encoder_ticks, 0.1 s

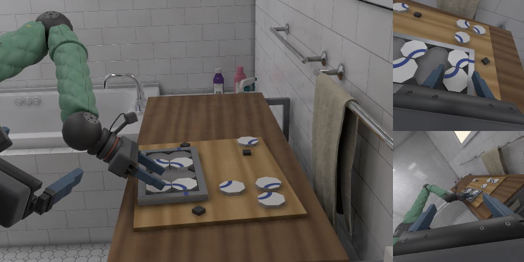R joints 46 24 -14 125 -83 70 12, 629 -49 1151, 8 99 -10, 91 -11 -41, 110. L joints -42 110 33 140 -145 70 98, 652 396 901, 76 23 -61, 29 -96 0, 67. Torso joints 512. Base. Camera 970 -573 1404, -21 91 -36, 98 21 -4
2570,2324,1892,3474,1104,2842,2181,110,1567,3294,2419,3637,395,2845,3161,67,512,0,0,2048

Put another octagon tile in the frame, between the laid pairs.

2570,2324,1892,3473,1104,2842,2180,110,1579,3294,2420,3606,407,2782,3105,75,512,0,0,2048
